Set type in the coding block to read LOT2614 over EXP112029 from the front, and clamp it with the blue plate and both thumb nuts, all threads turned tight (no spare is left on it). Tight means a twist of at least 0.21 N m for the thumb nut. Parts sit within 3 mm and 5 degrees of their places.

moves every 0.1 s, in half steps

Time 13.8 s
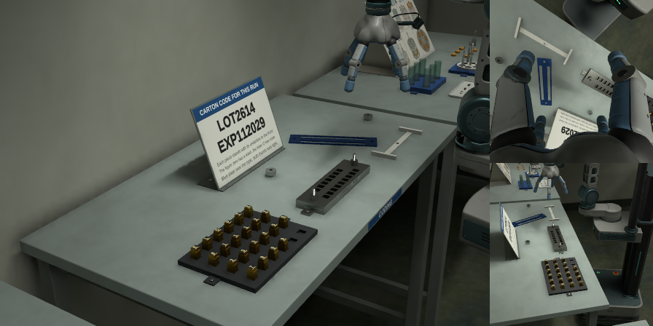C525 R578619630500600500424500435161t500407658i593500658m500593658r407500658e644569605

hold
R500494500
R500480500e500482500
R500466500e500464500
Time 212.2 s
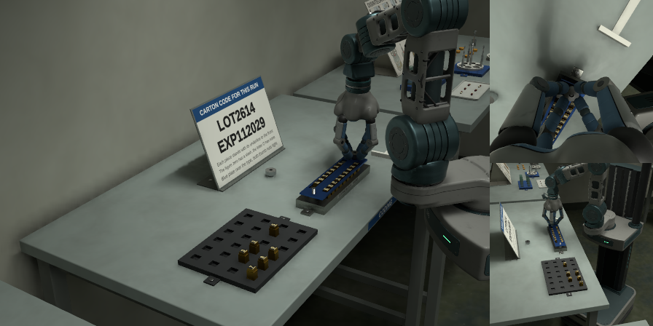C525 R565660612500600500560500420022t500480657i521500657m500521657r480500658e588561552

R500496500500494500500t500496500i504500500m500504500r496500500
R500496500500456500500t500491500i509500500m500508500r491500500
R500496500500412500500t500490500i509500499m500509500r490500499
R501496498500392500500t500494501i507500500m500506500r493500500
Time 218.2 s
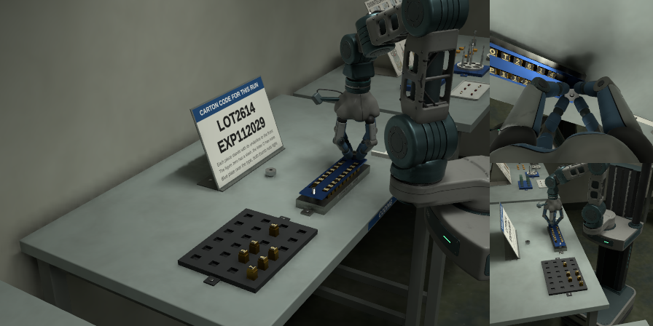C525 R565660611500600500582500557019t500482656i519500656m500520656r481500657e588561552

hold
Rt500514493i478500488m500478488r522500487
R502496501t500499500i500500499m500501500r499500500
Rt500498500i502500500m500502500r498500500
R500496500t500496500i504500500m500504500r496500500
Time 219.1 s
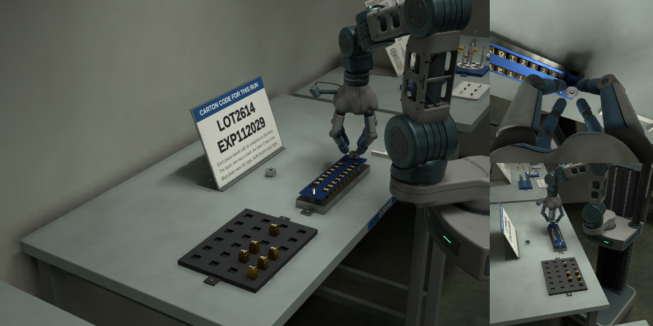C525 R563655612500600500581500559036t500473657i527500657m500528657r473500657e589561550

R463482497500472500500
R454492497500466500500
R450498497500462500500t500499501i501500501m500501501
R448502497500462500500
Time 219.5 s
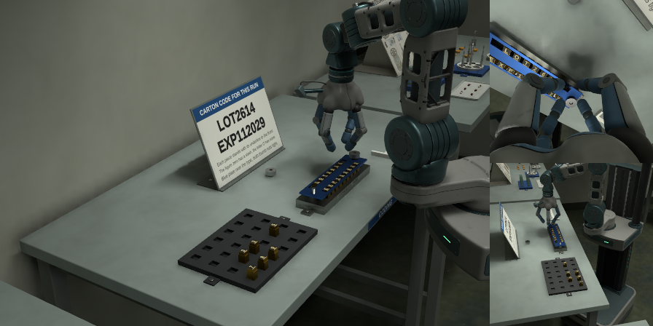C525 R553653611500600500564500577040t500470657i529500657m500530657r470500657e588561553

R448502497500462500500
R447502498499462502500
R449502499499462502500
R449502499500462500500
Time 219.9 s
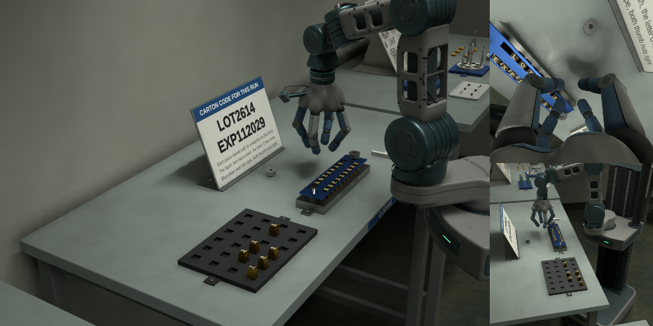C525 R542654611500600500540500592041t500470658i529500658m500530658r470500657e584562557

R448500497500462500500
R448500497499462502500
R449502499499462502500
R449502499502462501500
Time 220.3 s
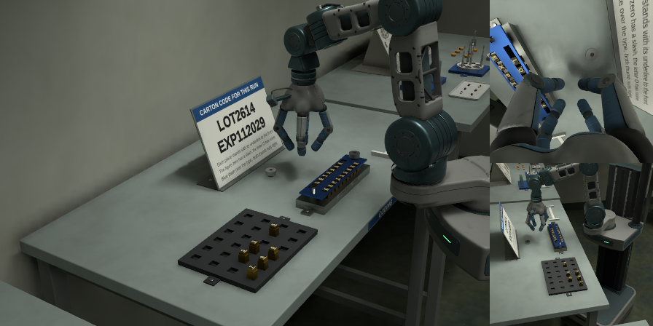C525 R531654610501600500513500599041t500470658i529500658m500530658r470500657e579563562

R450504497502462501500
R453504497499462502500
R458508499499464502500
R460512500500466500500
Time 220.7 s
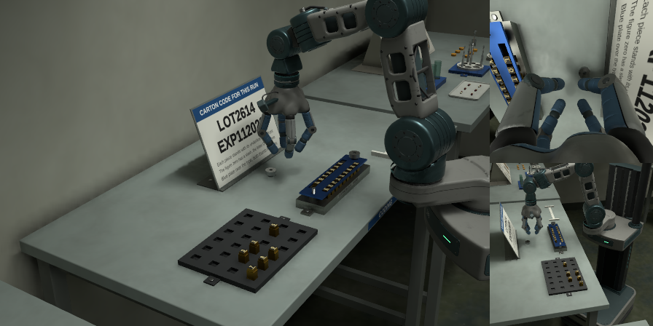C525 R521655609500600500485500599041t500470658i529500658m500530658r470500657e573564566

R457520497500476500500
R456528498500488500500
R467530499
R480524499
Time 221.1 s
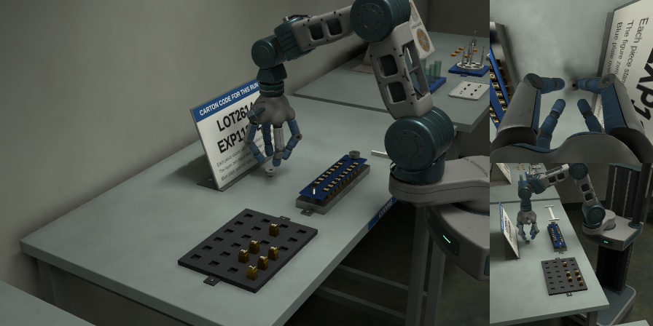C525 R514661609501600500477500597041t500470658i529500658m500530658r470500657e567567569

R492512498
hold
R500500500
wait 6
R500502500
hold
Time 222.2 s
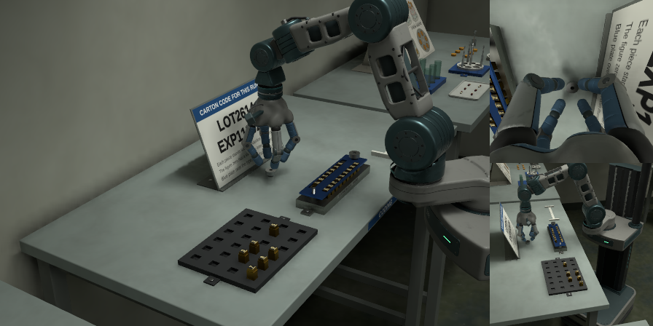C525 R513662609500600500477500597041t500470658i529500658m500530658r470500657e566567570

hold
hold
R499508502
R498518504
R498528504e490510502
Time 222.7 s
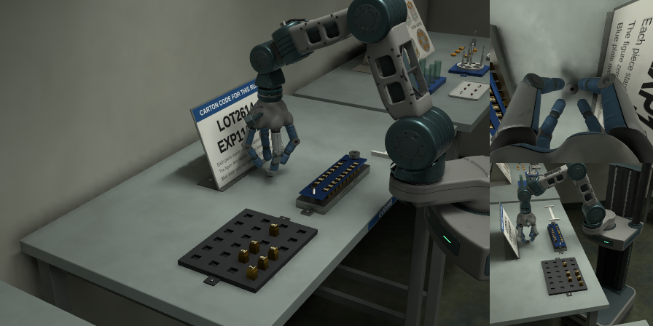C525 R513664609501600500477500597041t500470658i529500658m500530658r470500657e565568571

R499532502
R500530500
R500522500
R502512501
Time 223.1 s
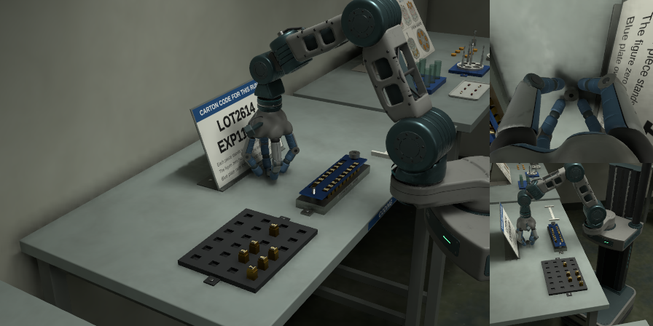C525 R512670610501600500477500597041t500470658i529500658m500530658r470500657e562570572

hold
hold
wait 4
Rt500506500i494500500m500494500r505500500
hold
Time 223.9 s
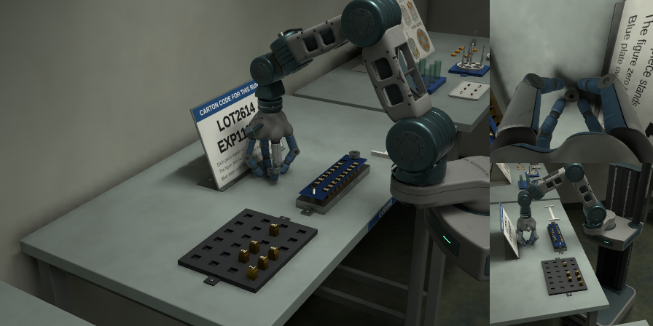C525 R513670610500600500477500597039t500471658i529500658m500529658r471500657e563570572

R499500502t500506500
Rt500506500i494500500m500494500r505500500
Rt500506500i494500500m500494500r505500500
Rt500506500i494500500m500494500
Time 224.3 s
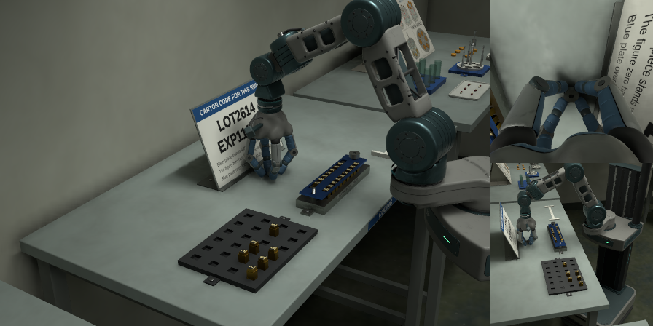C525 R512670610500600500477500597025t500479658i521500658m500522658r477500657e562570572

Rt500501499i494500499m500499499r505500500
Rt500507496i491500495m500490495r508500496
R500494500t500518490i474500485m500473485r525500486
R501480498t500527483i461500472m500460472r538500473
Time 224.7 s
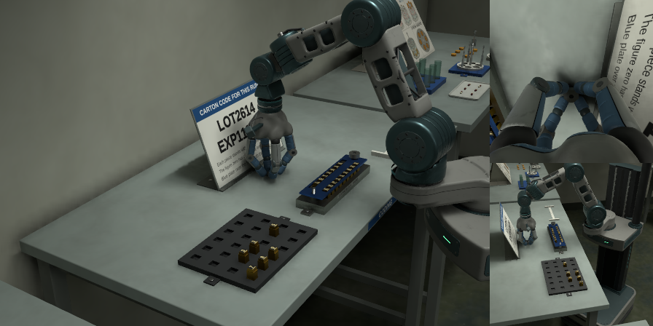C525 R513670610500600500477500597021t500481657i519500657m500521657r479500657e563570572

R503462495t500529481i458500468m500457468r541500469
R504450491r540500470
R509442482500498500500t500528482
R512442475500494500500t500527483
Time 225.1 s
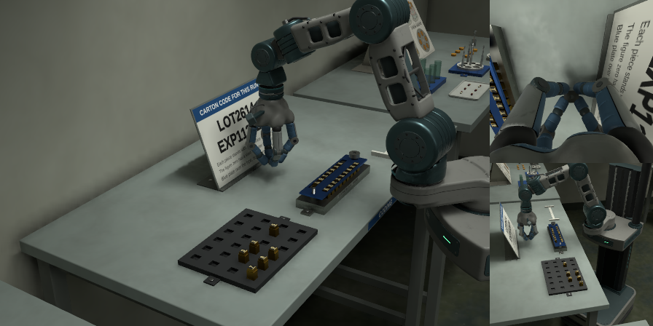C525 R514660608500600500477500597019t500482656i518500657m500520657r480500657e567567568

R514460476500480500500
R512480481500468500500
R509492482500462500500
R508494479500462500500
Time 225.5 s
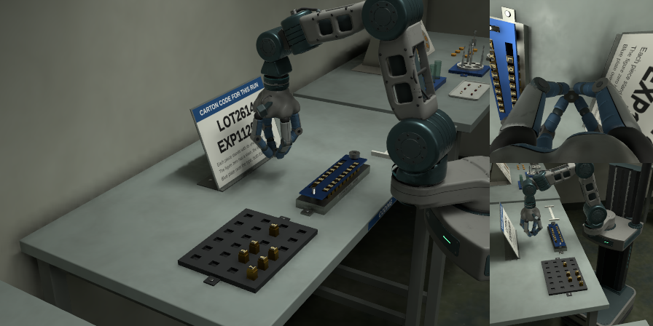C525 R516654603500600500458499591019t500482656i518500657m500520657r480500657e572565563

R512494477498462499500
R512496477498462499500
R512498477500462500500
R512498475501462498500
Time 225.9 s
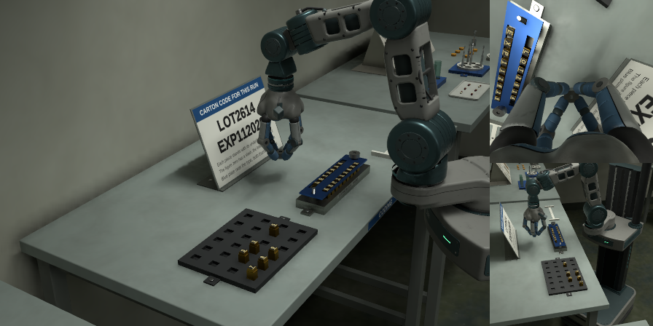C525 R518653598500600500434500575019t500482656i518500657m500520657r480500657e575563560

R512498475501460498500
R512498475500460500500
R512498475500462500500
R514496476500462500500
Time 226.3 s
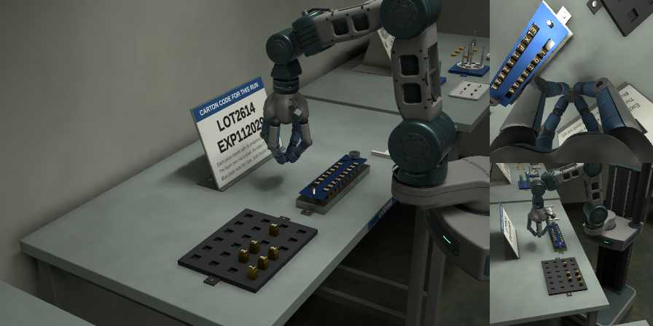C525 R521653593500600500415500553019t500482656i518500657m500520657r480500657e579562557

R513498478498462499500
R512498477498462499500
R512498477500462500500
R512498475500462500500
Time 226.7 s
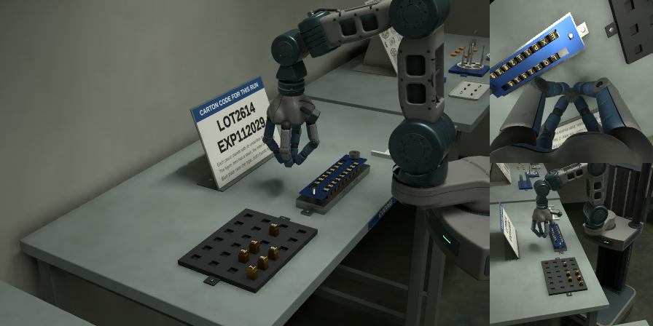C525 R524653588500600500404500527019t500482656i518500657m500520657r480500657e582562554

R514498476500462500500
R512498475501462498500
R512496475500462500500e514498480
R512498475500462500500
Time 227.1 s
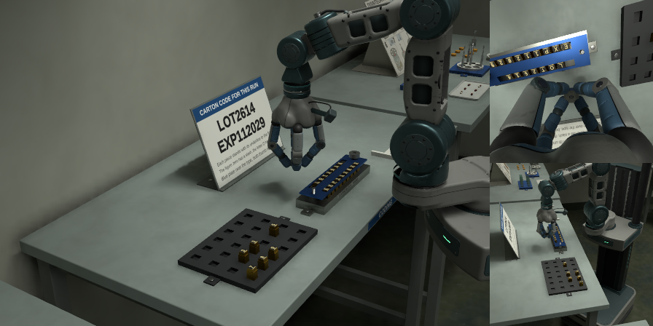C525 R527652583500600500400500499019t500482656i518500657m500520657r480500657e586561551

R512498475500462500500
R512498477501460498500
R512498477500460500500
R512496475500462500500
